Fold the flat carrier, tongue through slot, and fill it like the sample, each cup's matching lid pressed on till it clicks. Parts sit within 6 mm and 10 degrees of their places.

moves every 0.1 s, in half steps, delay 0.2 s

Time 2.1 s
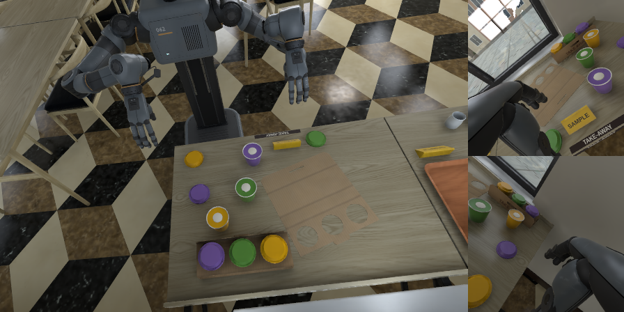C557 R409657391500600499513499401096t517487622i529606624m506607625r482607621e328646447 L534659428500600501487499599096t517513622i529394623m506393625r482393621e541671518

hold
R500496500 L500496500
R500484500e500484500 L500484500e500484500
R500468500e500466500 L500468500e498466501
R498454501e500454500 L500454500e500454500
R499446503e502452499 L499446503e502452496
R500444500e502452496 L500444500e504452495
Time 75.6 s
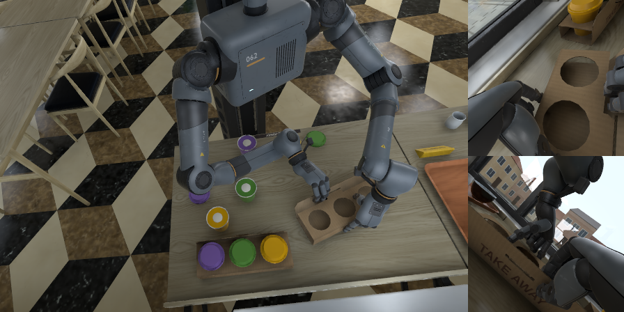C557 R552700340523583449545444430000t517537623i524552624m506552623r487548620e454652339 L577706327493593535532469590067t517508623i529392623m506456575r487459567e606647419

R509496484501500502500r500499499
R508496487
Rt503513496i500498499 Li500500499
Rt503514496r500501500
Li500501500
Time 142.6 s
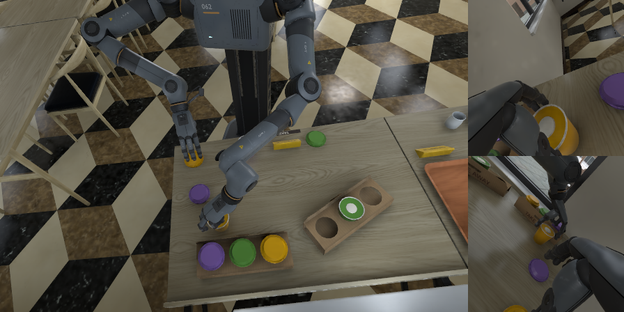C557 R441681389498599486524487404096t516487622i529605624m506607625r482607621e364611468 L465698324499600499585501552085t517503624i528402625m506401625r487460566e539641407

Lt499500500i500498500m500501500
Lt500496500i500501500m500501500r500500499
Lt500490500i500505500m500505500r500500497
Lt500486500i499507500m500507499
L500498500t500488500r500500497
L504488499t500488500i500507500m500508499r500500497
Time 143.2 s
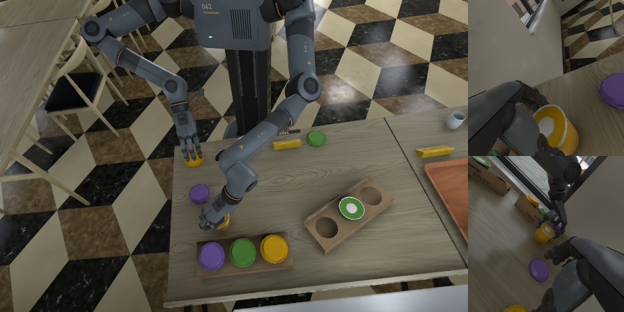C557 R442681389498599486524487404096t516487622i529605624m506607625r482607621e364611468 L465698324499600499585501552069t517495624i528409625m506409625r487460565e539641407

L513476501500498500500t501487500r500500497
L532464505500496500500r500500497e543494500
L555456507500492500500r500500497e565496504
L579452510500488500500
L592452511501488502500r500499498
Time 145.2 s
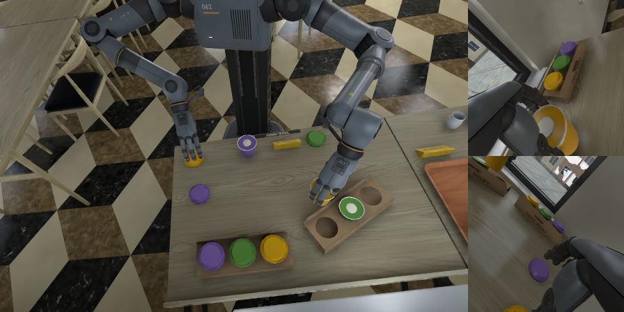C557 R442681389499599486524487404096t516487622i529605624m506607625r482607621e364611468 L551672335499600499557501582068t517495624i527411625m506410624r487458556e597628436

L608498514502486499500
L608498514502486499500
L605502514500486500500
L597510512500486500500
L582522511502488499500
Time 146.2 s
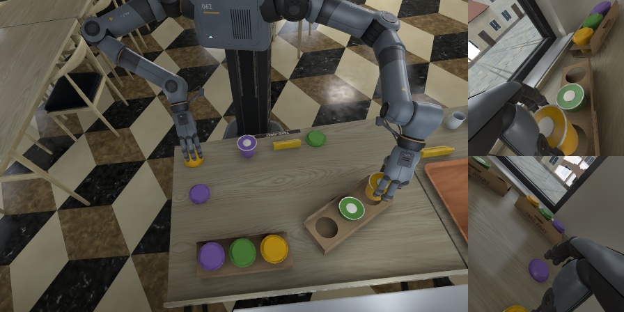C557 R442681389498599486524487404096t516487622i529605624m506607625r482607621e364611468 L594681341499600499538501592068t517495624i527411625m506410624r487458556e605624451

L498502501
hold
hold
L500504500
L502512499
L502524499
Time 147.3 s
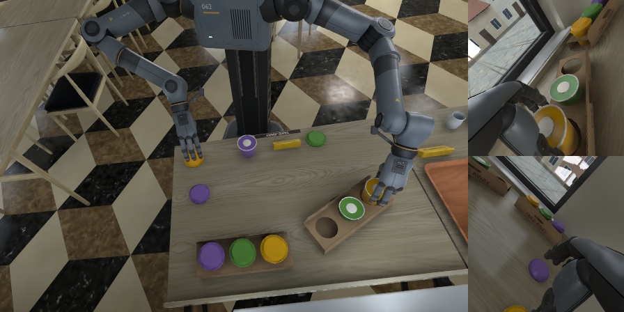C557 R442681389498599486524487404096t516487622i529605624m506607625r482607621e364611468 L594691341499600499537501593068t517495624i527411625m506410624r487458556e603629451

L501518502
L503510501t501490500i500504500m500505500r500499500
L500504500t500497500i500501500m500502500
Lt500501500i500499500m500499500r500501500
Lt500501500i500499500m500499500r500501500
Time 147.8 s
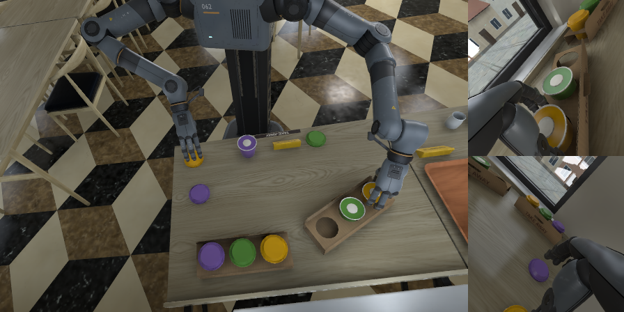C557 R442681389498599486524487404096t516487622i529605624m506607625r482607621e364611468 L594697341499600499537501593068t517495624i527410625m506410624r487458556e602632450

Lt500502500i500498500m500498500
Lt500502500i500498500m500498500
Lt500506500i501494500m500494500r500500502
Lt500507500i501494500m500494500r500501505
Lt500505500r500501505
Lr500501506
Lr500500505
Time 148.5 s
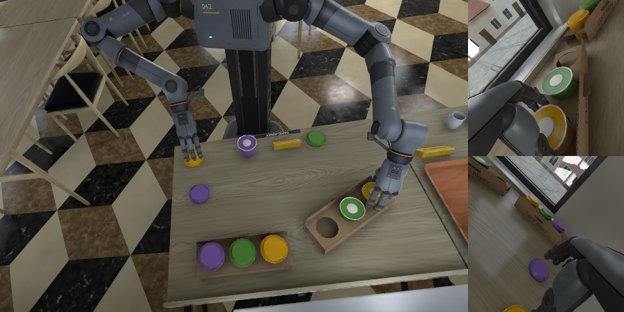C557 R442681389498599486524487404096t516487622i529605624m506607625r482607621e364611468 L594697341499600499537501593084t517503624i528403625m506403625r487459560e602632450

Lr500500504
Lr500500503
hold
hold
L500488500
L498472501500502500500
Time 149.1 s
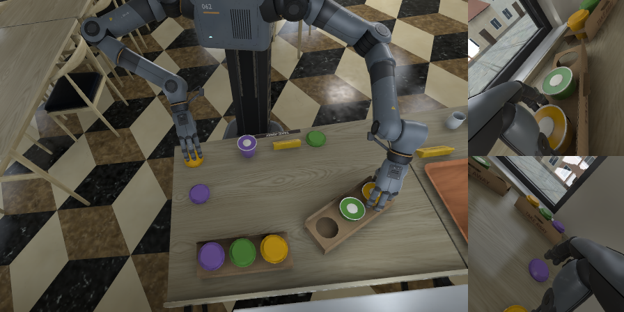C557 R442681389498599486524487404096t516487622i529605624m506607625r482607621e364611468 L594697341499600499537501593086t517504624i528402625m506402624r487460566e602632450

L490454507500504500500
L478444514500508500500e519466514
L451454530500516500500
L425472545500524500500t500503500i500497500m500497500
L412484552500526500500t500504499i500496500m500496500
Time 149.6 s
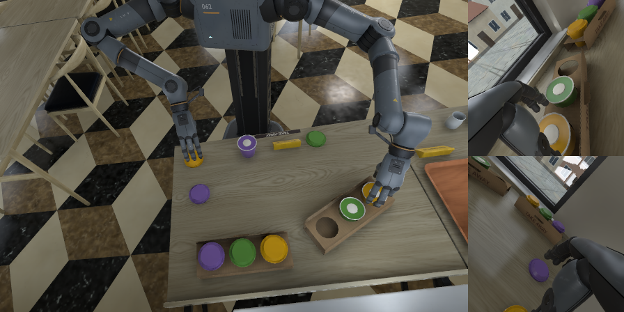C557 R442681389498599486524487404096t516487622i529605624m506607625r482607621e364611468 L592688342499600499540501592086t517504624i528402625m506402624r487460567e604628452

L412488552500526500500m500497500
L410488553502526499500t500501500
L411488550503526501500t500501500
L411490550501526502500
L410494553501528502500
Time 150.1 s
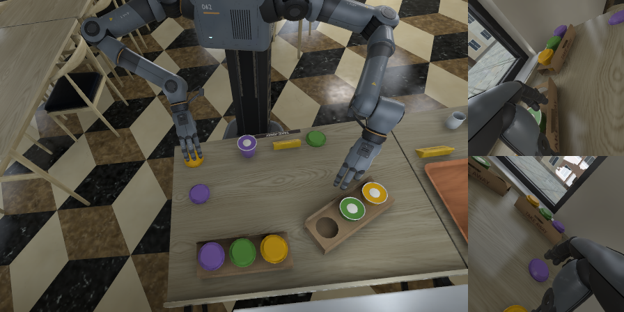C557 R442681389498599486524487404096t516487622i529605624m506607625r482607621e364611468 L570683355500600499560501580093t517508623i529398625m506398625r487460567e607624459

L410496553501528502500
L410498553500526500500e499496496
L409500551500526500500e499498491
L409500551501526502500e497506488
L410502553501526502500e493510483
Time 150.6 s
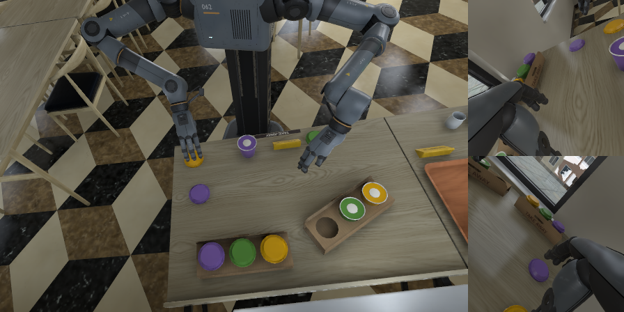C557 R442681389498599486524487404096t516487622i529605624m506607625r482607621e364611468 L546682368500600499578501563094t517508623i529398625m506398625r487460567e608623460

L410504553500526500500
L412510552500526500500
L411514550499526503500
L411516550499526503500
L413516550500526500500
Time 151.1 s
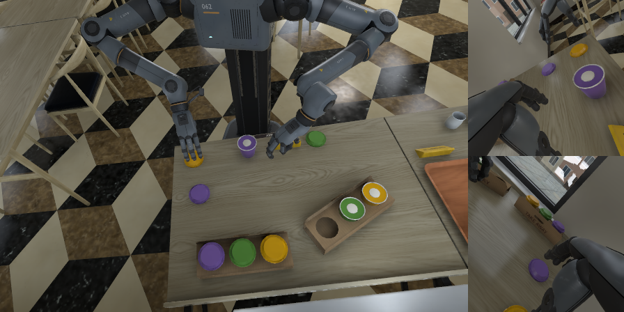C557 R442681389498599486524487404096t516487622i529605624m506607625r482607621e364611468 L522683382500600500591500542094t517508623i529398625m506398625r487460567e605626455

L417514548500524500500
L423512544501522502500
L438514537501520502500
L453516527500514500500
L469514518500508500500
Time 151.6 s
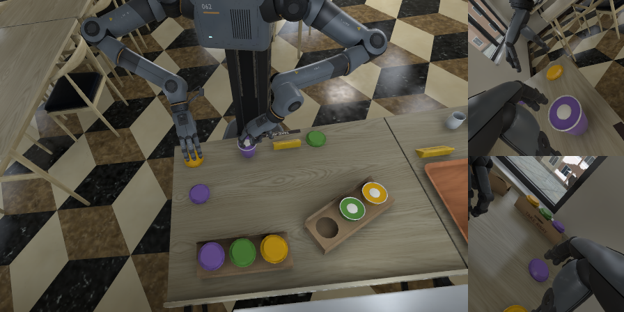C557 R441681389498599486524487404096t516487622i529605624m506607625r482607621e364611468 L499687395499600500598501521094t517508623i529398625m506398625r487460567e598637446

L483512511501504502500
L493508504
L498502501
hold
hold
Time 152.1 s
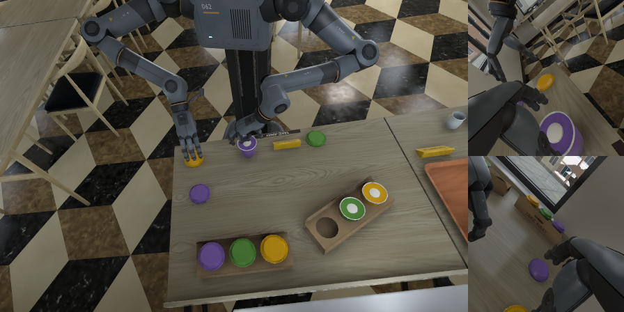C557 R442681389498599486524487404096t516487622i529605624m506607625r482607621e364611468 L491691399499600500599501513094t517508623i529398625m506398624r487460567e593642444

L502506499
L502512499497500499500
L500522500
L500528500t500496500i500503500m500503500
L500526500t500496501i500502500m500502500
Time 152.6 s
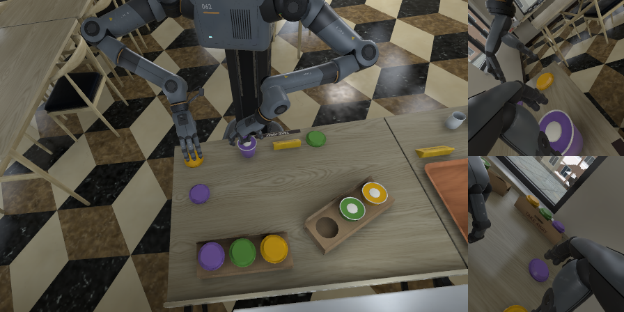C557 R442681389498599486524487404096t516487622i529605624m506607625r482607621e364611468 L491692399499600499599501513094t517508623i529398625m506398624r487460567e593642444

L500520500t500492502i500503501m500504501r500500498
L500512500t500496500i500503500m500504500r500501500
Lt500491500i499509500m500509500r500500501
L500500500t500493499i499509500m500510500r500500501
Lt500494499i499508499m500505500
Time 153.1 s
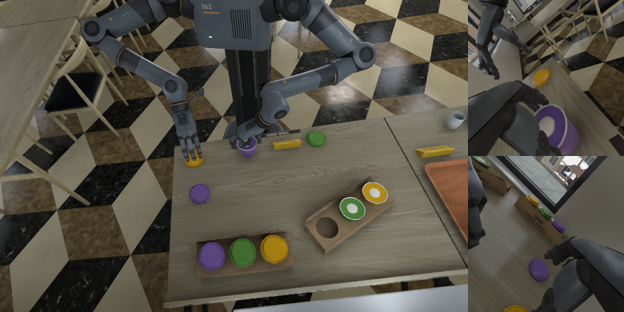C557 R441681389498599486524487404096t516487622i529605624m506607625r482607621e364611468 L491698399499600499599501513081t517501625i528403625m506403625r487460566e592644445

Lt500503500i500499500m500499500
Lt500498501i500499500m500501500r500500499
Lt500491501i500501501m500504500r500500497
Lt500486500i500506500m500508499
L500498500r500500497
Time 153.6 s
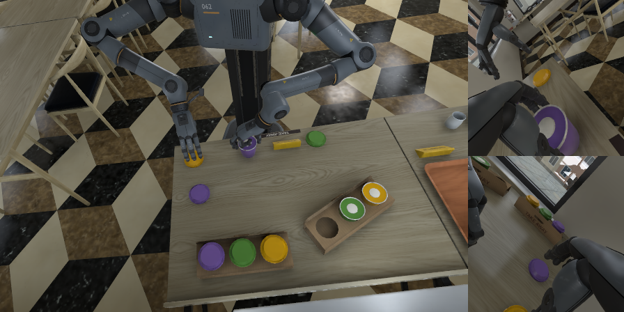C557 R442681389498599486524487404096t516487622i529605624m506607625r482607621e364611468 L491698399499600499599501513072t517498624i528409625m506409625r487460566e592644445

L502490496r500500497
L506476491500498500500t501489500r500500497
L518462476500492500500r500500497
L529454461500484500500r500500497
L543448442500478500500
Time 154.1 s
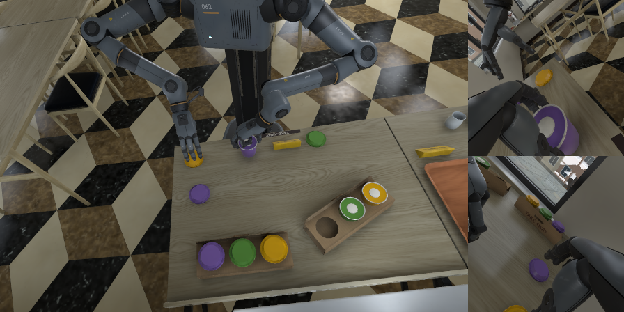C557 R441681389498599486524487404096t516487622i529605624m506607625r482607621e364611468 L493693397499600499599501516069t517495624i527410625m506410624r487460561e594642444

L550444431501474502500r500499498
L554442426500472500500e515472497
L555444425500472500500
L555446425500472500500t500489500r500499498
L556452422500472500500
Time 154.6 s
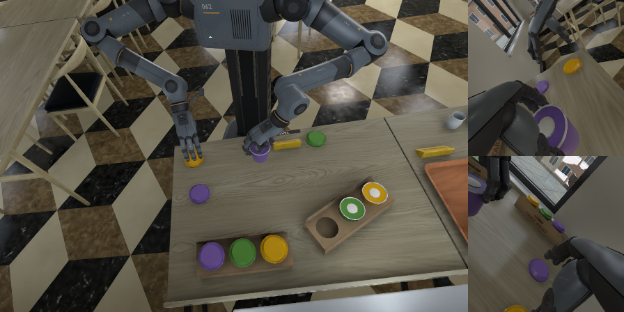C557 R442681389498599486524487404096t516487622i529605624m506607625r482607621e364611468 L506679379499600499592502538069t517495624i527410625m506410624r487459558e598634444

L558468418500472500500
L563486415500472500500
L564496412500472500500
L564500412500472500500
L564498412499472498500
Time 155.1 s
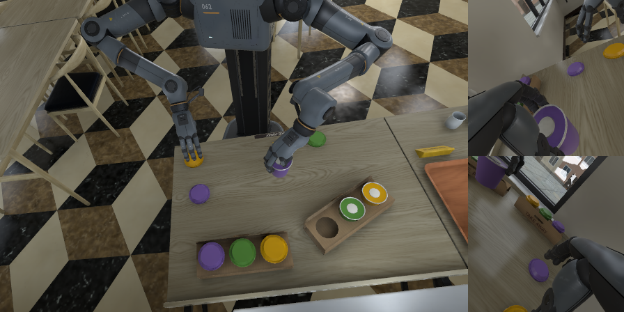C557 R442681389498599486524487404096t516487622i529605624m506607625r482607621e364611468 L522672357498600500579502561069t517495624i527410625m506410624r487458556e598631440

L562498413499474498500
L562498413499474498500
L562500413499472498500
L563500415499472498500
L563500415500472500500
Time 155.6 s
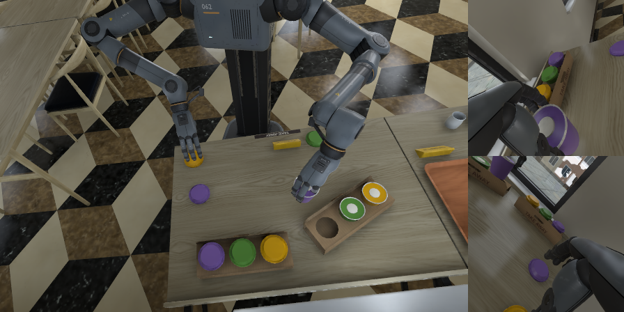C557 R442681389498599486524487404096t516487622i529605624m506607625r482607621e364611468 L538672335499600500564501577069t517495624i527410625m506410624r487458556e595631434

L556510422500474500500
L545524434497476499500
L527538461497480499500
L510546486499484498500
L500538500499490498500
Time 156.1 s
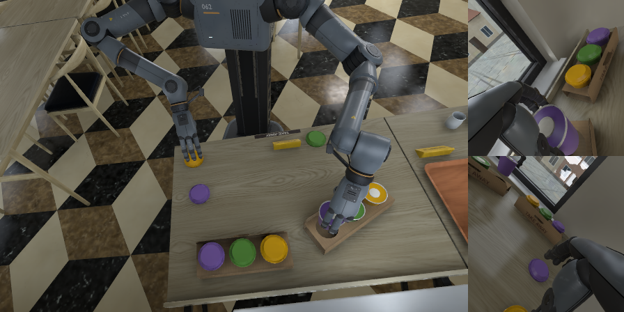C557 R442681389498599486524487404096t516487622i529605624m506607625r482607621e364611468 L553676315498600500543501590069t517495624i527410625m506410624r487458556e587632424

L499526503
hold
hold
hold
hold
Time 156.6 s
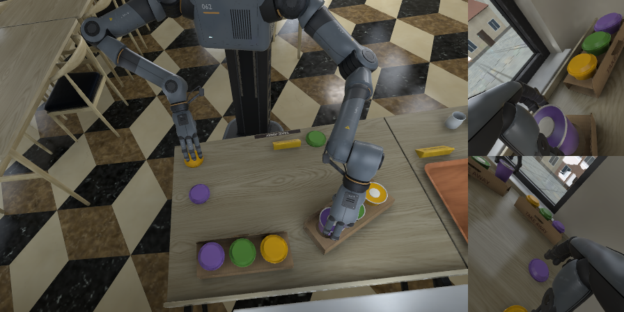C557 R442681389498599486524487404096t516487622i529605624m506607625r482607621e364611468 L553684315499600499538501593069t517495624i527410625m506410624r487458556e584635424

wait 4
L501504502
L502512503
L502524503
L501530502
L500534500
L500534500
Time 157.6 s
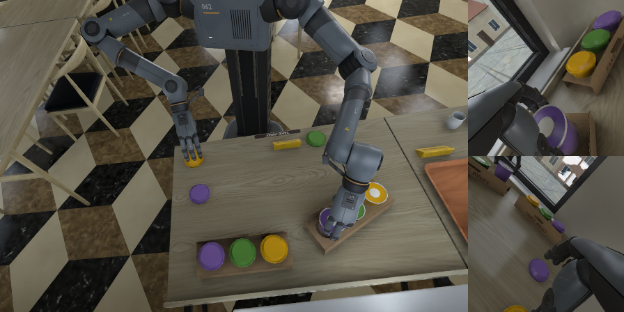C557 R442681389498599486524487404096t516487622i529605624m506607625r482607621e364611468 L554687315499600499538501593069t517495624i527410625m506410624r487458556e584636424

L498530501
L500524500
L500516500
L500510500t501492500i500503500m500505500r500499500
Lt500497500i500501500m500502500
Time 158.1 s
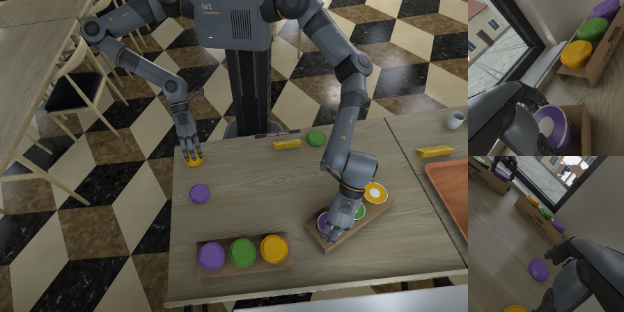C557 R442681389498599486524487404096t516487622i529605624m506607625r482607621e364611468 L554695315499600499538501592069t517495624i527410625m506410624r487458556e582639424

Lt500501500i500499500m500499500r500501500
Li500499500m500499500r500501500
Lt500502500i500498500m500498500
Lt500502500i500497500m500497500
Lt500506500i501494500m500494500r500500502
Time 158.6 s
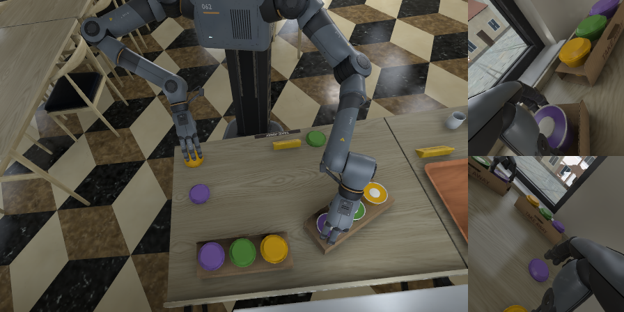C557 R441681389498599486524487404096t516487622i529605624m506607625r482607621e364611468 L554697315499600499538501592072t517497624i528409625m506408625r487458556e581640424

Lt500507500r500501505
Lt500505500r500501505
Lr500501506
Li500499500r500500505
Lr500500504
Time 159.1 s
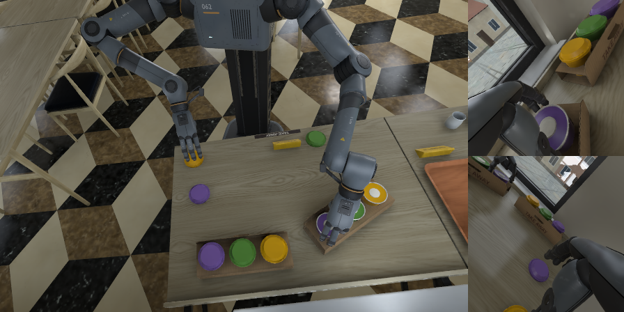C557 R442681389498599486524487404096t516487622i529605624m506607625r482607621e364611468 L554697315499600499538501593085t517505624i528403625m506402625r487459561e581640424

Lr500500503
hold
hold
L500486500
L499470503
L501452516500502500500
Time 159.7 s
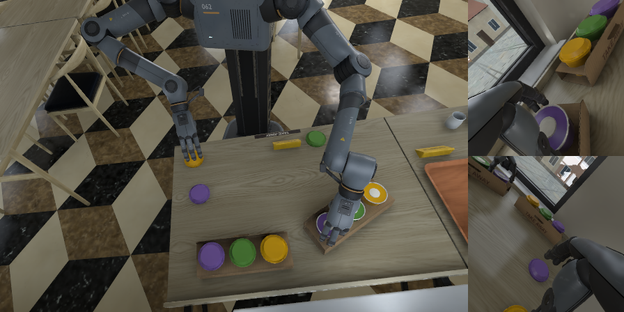C557 R442681389498599486524487404096t516487622i529605624m506607625r482607621e364611468 L554697315499600499538501593086t517505624i528402625m506402625r487460567e581640424

L503446534500506500500t500498500i500503500m500503500
L507454565500510500500t500496500i500505500m500505500
L510472594500514500500m500505500
L513482609500516500500t500497500i500505500m500505500e571468585
L509486611501516502500t500497500e565458587
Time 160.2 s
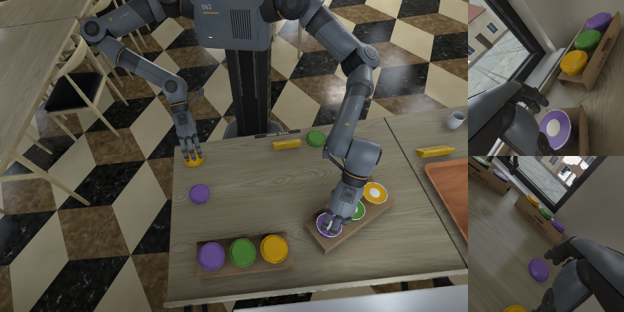C557 R441681389499599486524487404096t516487622i529605624m506607625r482607621e364611468 L554686322499600499542501591081t517503624i528405625m506405625r487460567e589636430

L507488611503516501500t500497500i500503500
L508492610502516499500m500501500
L509496611502516499500t500501500m500501500
L511500613501516502500t500496500i500503500m500504500r500500499
L511502610501516502500t500501500i500501500m500501500r500501500
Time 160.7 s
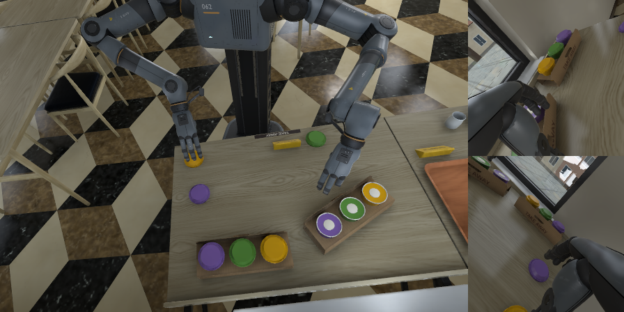C557 R442681389498599486524487404096t516487622i529605624m506607625r482607621e364611468 L557682351500600498554502584072t517498624i528410625m506410625r487460567e605626453

L512508608502516499500t500496500i500502500m500502500r500500499
L511526603502516499500t500500499i500499500m500498500r500500501
L511544599503516501500
L511554596503516501500
L511558592500516500500i500499500
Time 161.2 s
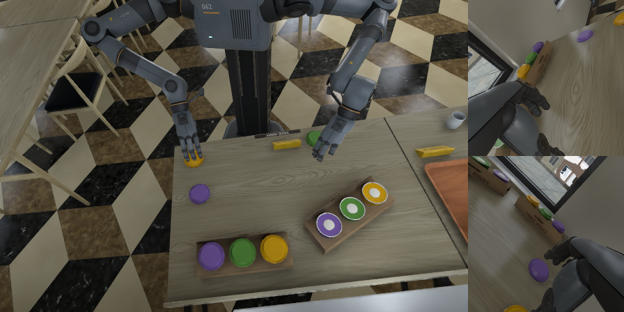C557 R441681389499599486524487404096t516487622i529605624m506607625r482607621e364611468 L559684380500600498566502575067t517495624i527412625m506412625r487460566e610620479

L509556585500516500500
L507550579500514500500
L506544563502510499500e483506547
L503538548502508499500e479522540
L503528529e485520524
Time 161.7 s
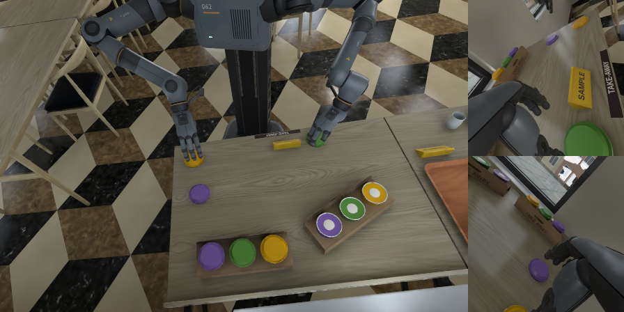C557 R442681389498599486524487404096t516487622i529605624m506607625r482607621e364611468 L561698404499600498576502565070t517496623i527410625m506410625r487460567e606618498

L502520518500504500500
L502510506
hold
L500500500
hold
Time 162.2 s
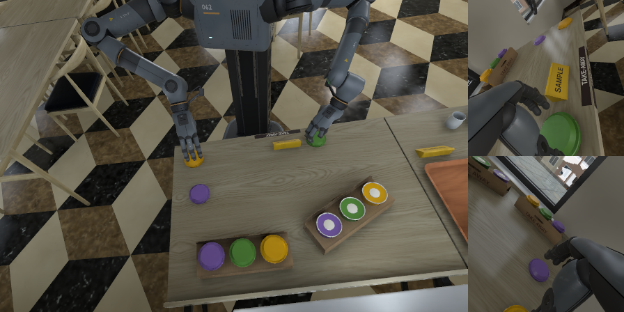C557 R442681389498599486524487404096t516487622i529605624m506607625r482607621e364611468 L562705412499600499579501561070t517496623i527410625m506410625r487460567e603622504

L500502500
L501508502
L502514503
L501520502503500501500
L500520500
L500516500500500500500
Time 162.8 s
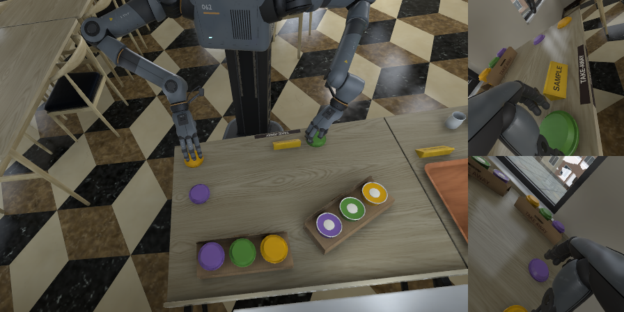C557 R441681389498599486524487404096t516487622i529605624m506607625r482607621e364611468 L562707412499600499579501561070t517496623i527410625m506410625r487460567e603622503

L500510500
L500506500
Lt500495500i500503500m500503500
L500502500t500490500i499508500m500508500
Lt500486500i499512500m500512500
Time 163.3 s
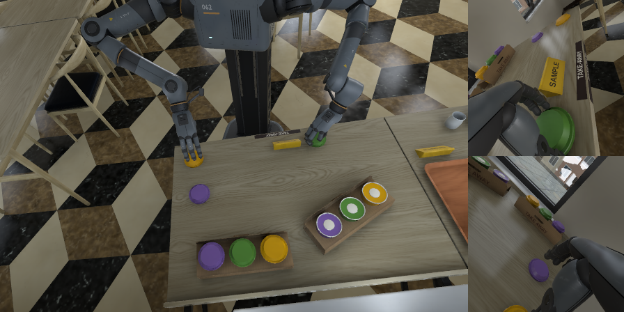C557 R441681389498599486524487404096t516487622i529605624m506607625r482607621e364611468 L562710412499600499579501561070t517496623i527410625m506410625r487460567e603624502

Lt500498500i500503500m500501500
Lt500494500i500498500m500501499r500500499
Lt501490500i500499500m500503499r500500497
Lt501487500i500502500m500505499
Lt501489500i500504500r500500497
Lt501489500i500505500m500508499r500500497
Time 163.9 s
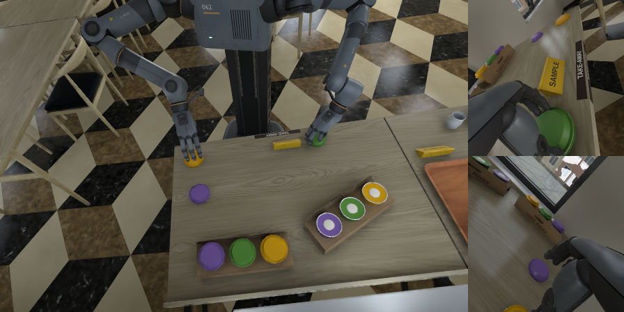C557 R442681389498599486524487404096t516487622i529605624m506607625r482607621e364611468 L562710412499600499579501561062t517491623i527415625m506411625r487460565e603624502

Lr500500497
Lr500500497
hold
L500496500r500500497
L501488497
